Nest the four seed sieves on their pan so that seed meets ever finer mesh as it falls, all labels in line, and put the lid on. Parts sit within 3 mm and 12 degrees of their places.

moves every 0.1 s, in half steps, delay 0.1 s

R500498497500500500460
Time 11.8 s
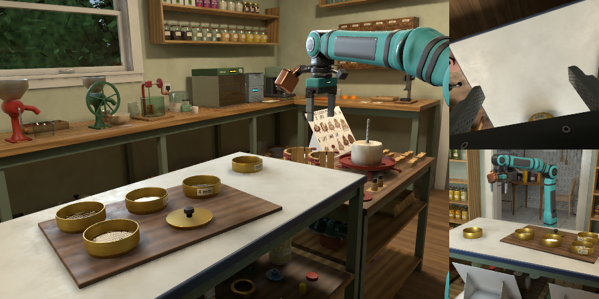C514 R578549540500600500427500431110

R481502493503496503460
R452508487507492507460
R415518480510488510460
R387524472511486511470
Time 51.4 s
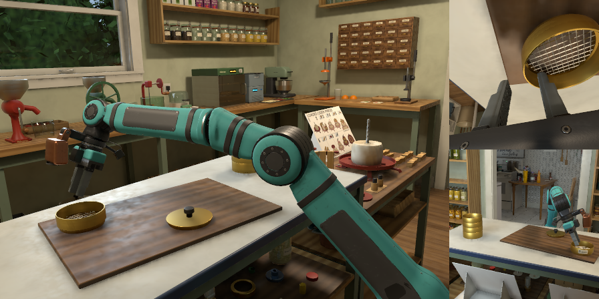C514 R392588487469589467573500432036

R496514493
R489532485
R484546480
R484548480
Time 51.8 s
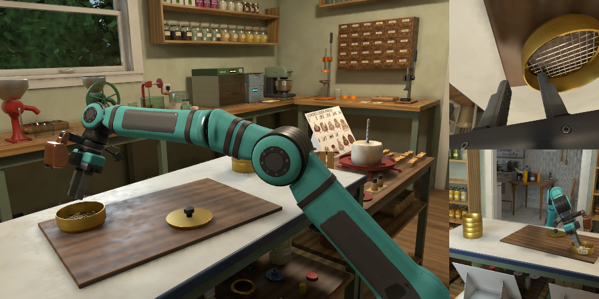C514 R391593485469589467573500432036

R489540483
R493528487
R496516493
hold
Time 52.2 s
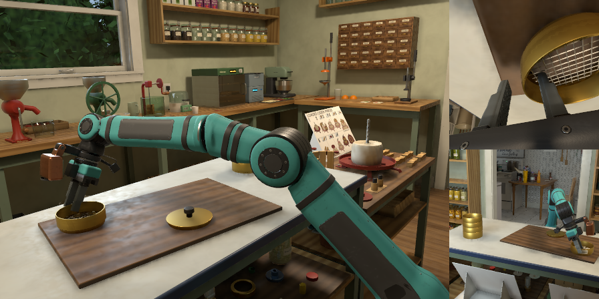C514 R389599483469589467573500432036

hold
R501496499500500500464
hold
hold
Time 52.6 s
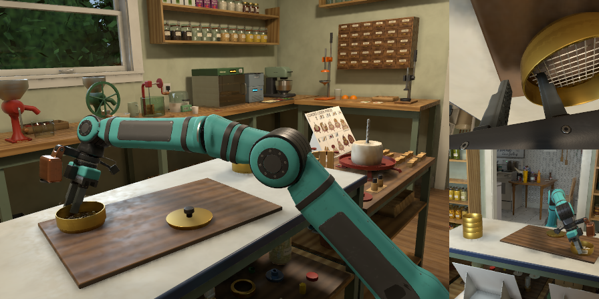C514 R389599483469589467573500432004

hold
hold
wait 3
R514486512500510500500
R525474523500522500500
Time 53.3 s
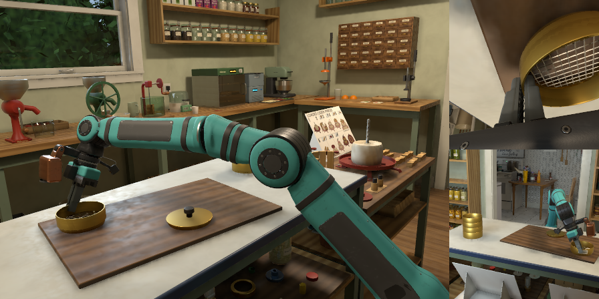C514 R389599483469589468573500431004

R540466536500536500500
R549464545499542501500
R556468552500548500500
R560470557500550500500
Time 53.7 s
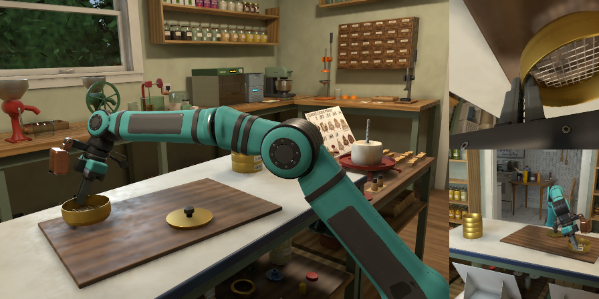C514 R395594490462589475556500417004

R568470557500550500500
R572470559500550500500
R578470564500550500500
R581468566500550500500
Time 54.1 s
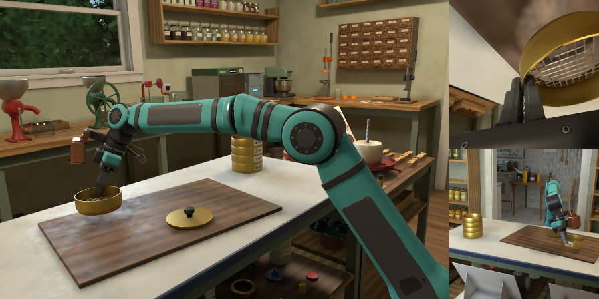C514 R406590500457589487530500405004

R586468567500550500500
R590468571500552500500
R594468572500552500500
R596468572500552500500
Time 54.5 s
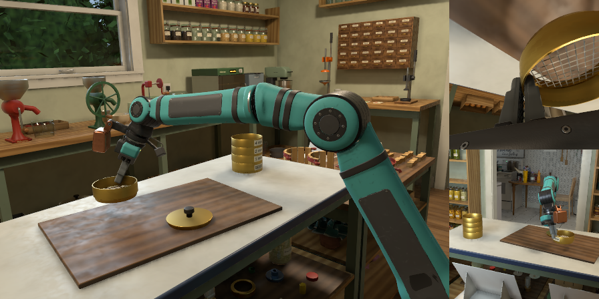C514 R420586511454589500501500400004

R599468575500550500500
R603468573500550500500
R605468576500550500500
R606468576500550500500
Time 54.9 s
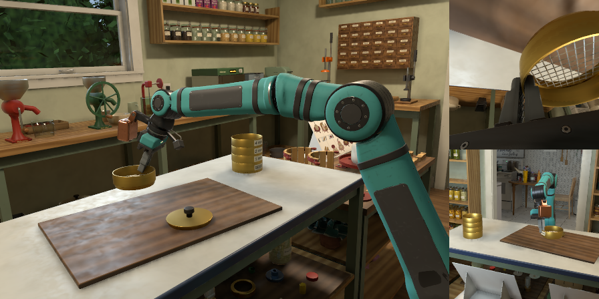C514 R436581523456589513472500404004

R607468577499550498500
R608470575499550498500
R609470576502552499500
R609470573502552499500
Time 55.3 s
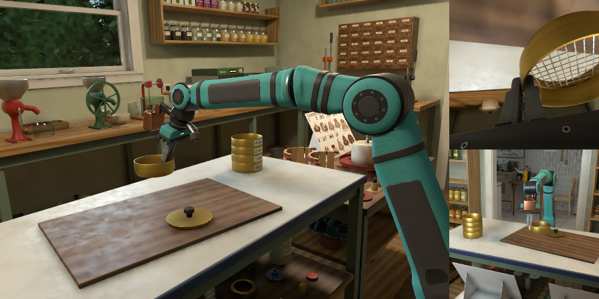C514 R453577536462589524446500416004

R608470573502552499500
R608470571500550500500
R605472573500550500500
R605472571500550500500
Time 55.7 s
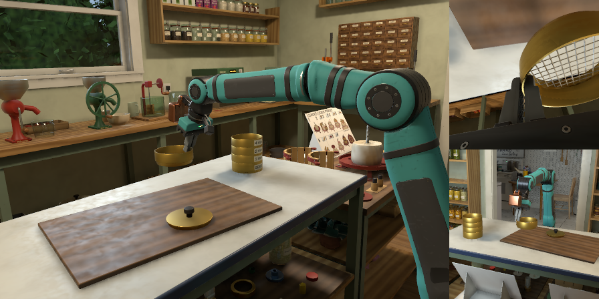C514 R471573548470589534424500435004

R604472569500550500500
R602474567500552500500
R598476565500552500500
R595476563501552498500
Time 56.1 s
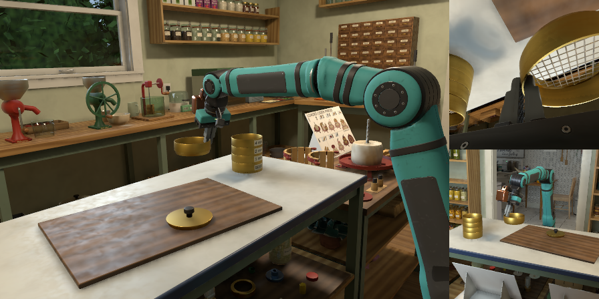C514 R487569559481589541409499459004

R591478561501550498500
R589478558501550498500
R586478556500550500500
R583480554498552500500
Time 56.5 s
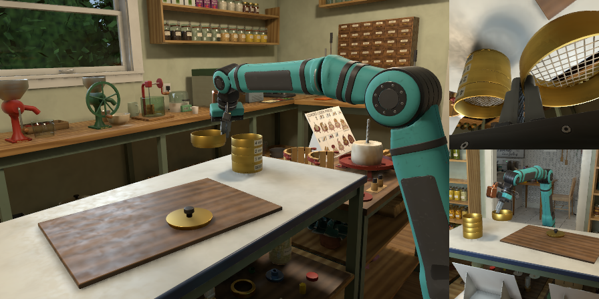C514 R502566569494589545401500487004

R578482551500552500500
R571484548500550500500
R569484543500550500500
R562484541500550500500
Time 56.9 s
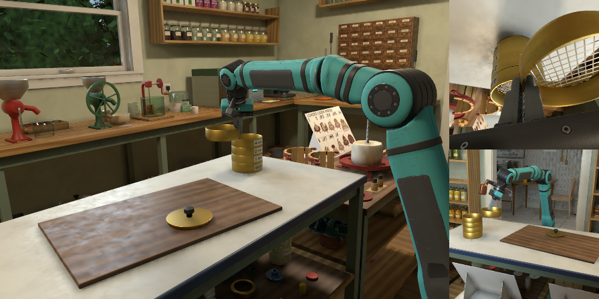C514 R514563578506589545401499515004

R556488538500552498500
R551490535500552498500
R545492530500550500500
R541492527500550500500
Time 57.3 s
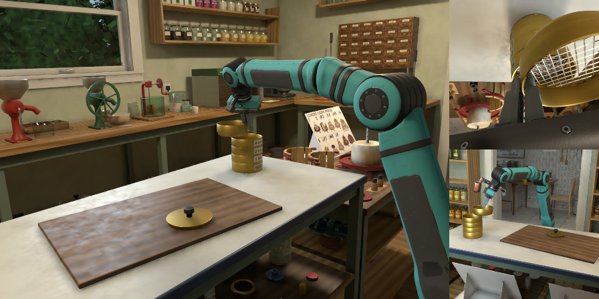C514 R523562584519589541410500543004

R535494521500550500500
R529496518500550500500
R520500515500550500500
R515502513500550500500
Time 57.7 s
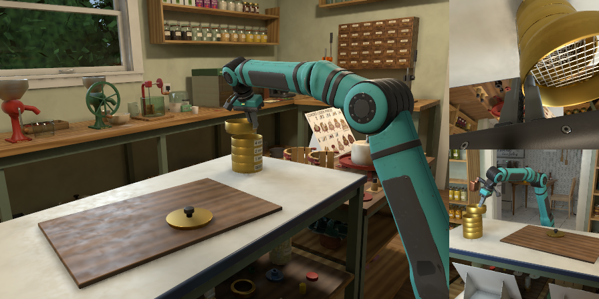C514 R528562588530589534426499567004

R512508511500544500500
R509510508500534500500
R506508505500522500500
hold
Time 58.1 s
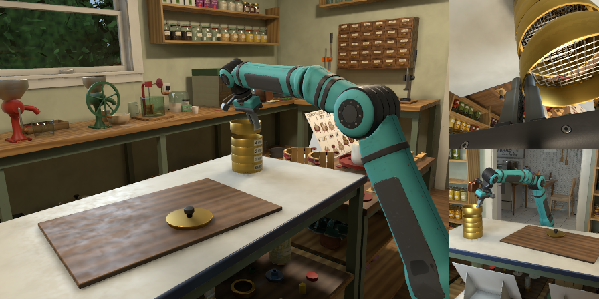C514 R530564589536590526442500581004

hold
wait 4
R497496493
hold
hold
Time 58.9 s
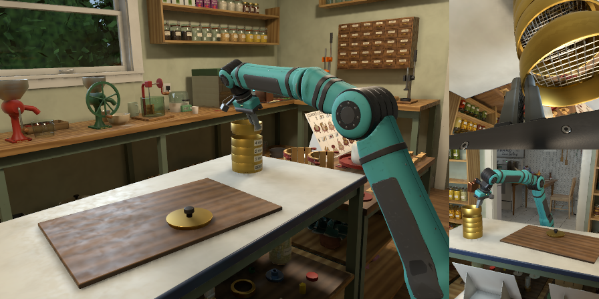C514 R530564589537590525443500582004

hold
hold
R499510497
R502520497
R502528497
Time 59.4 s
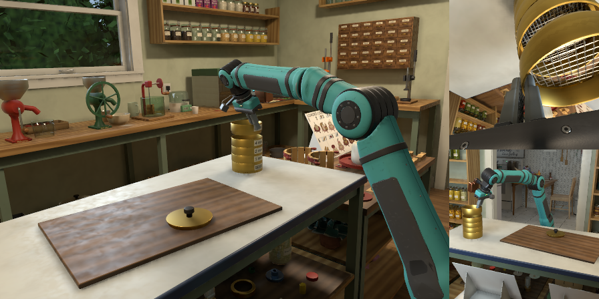C514 R530565589537590525443500582004

R501528498
R499522497
R499516497
R499508497
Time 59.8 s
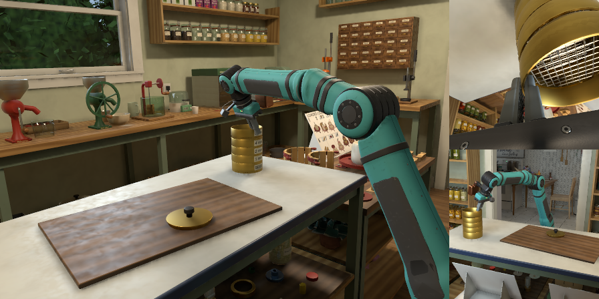C514 R530570589537589525444500583004

hold
hold
R499500497500500500532
hold
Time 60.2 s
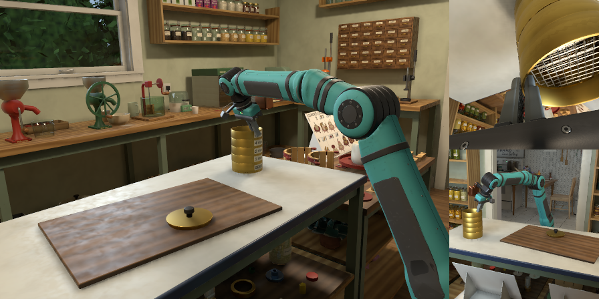C514 R530571589537589526443500582005

hold
hold
hold
hold
R498470492500494500500
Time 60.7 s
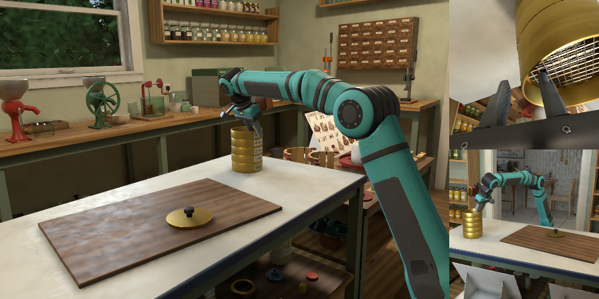C514 R530571589537589525443500582036

R496444485500488500500
R489424470500476500500
R480426456500466500500
R474440439500458500500
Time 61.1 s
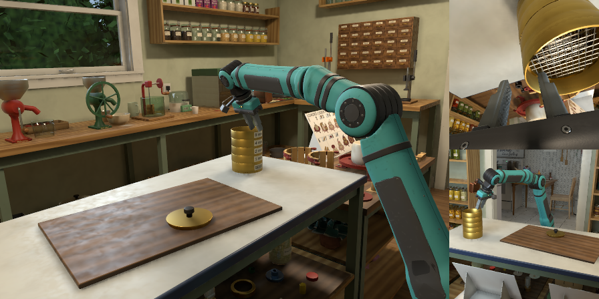C514 R528562586534589529435500576036

R466454426499454502500
R462466413500452503500
R456478400500452503500
R453490387498450501500
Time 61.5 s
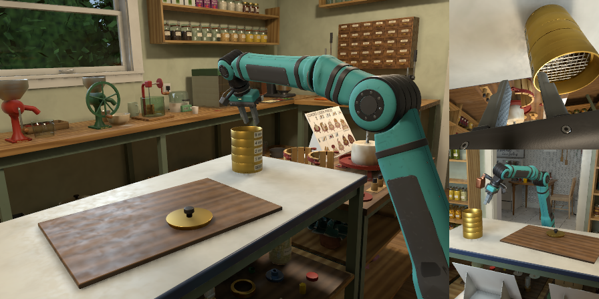C514 R522556573525590537417500556036

R449500378498452501500
R448510373498452501500
R444516371498454501500
R446522371498454501500
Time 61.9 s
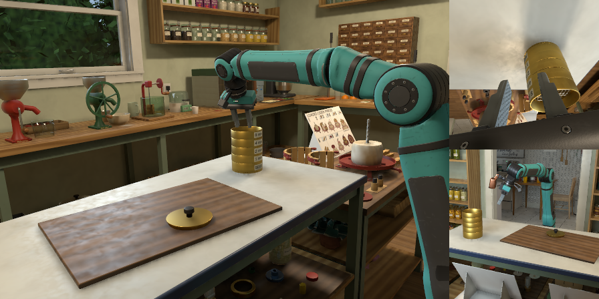C514 R513557553514590541405500531036

R445526371498456501500
R446530369499458502500
R447534370498458502500
R447538372498458502500
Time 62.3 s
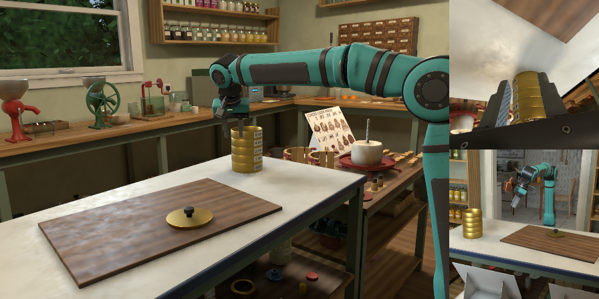C514 R504562532504590543400500507036

R447540371498458500500
R447542373498458500500
R446544373498458500500
R448546373498458502500
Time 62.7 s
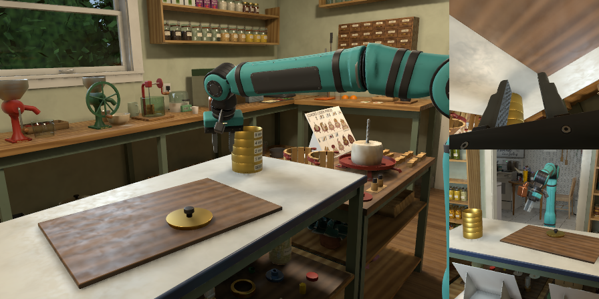C514 R495569511494590543401501483036

R448550375496456501519
R449550377496454501500
R450550383498452501500
R451548390497452501500
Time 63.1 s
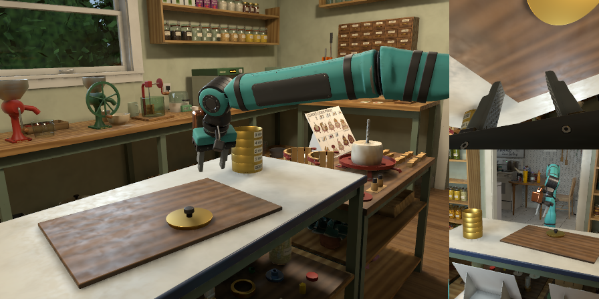C514 R486577491483591539409501459055

R458546400497450501500
R462542411497452501500
R467538425497452501500
R473532443497458500500
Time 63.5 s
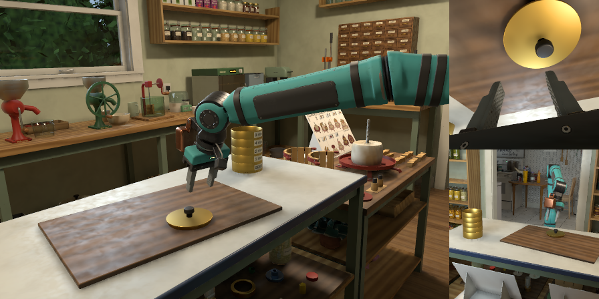C514 R480585476474591532424501435055

R480528459498466499500
R487518476
R495508489499490501500
R499500496499496501500
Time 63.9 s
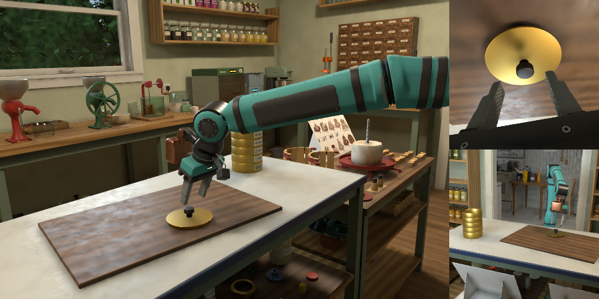C514 R477589470470591527434501425055

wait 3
R503498500
hold
R505498503
hold
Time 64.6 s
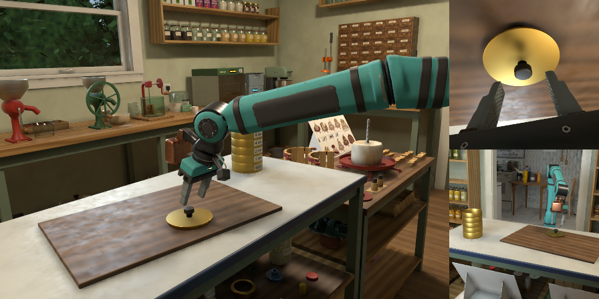C514 R477589470469591527435500424055

hold
R503498500
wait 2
R495516504
R489536509
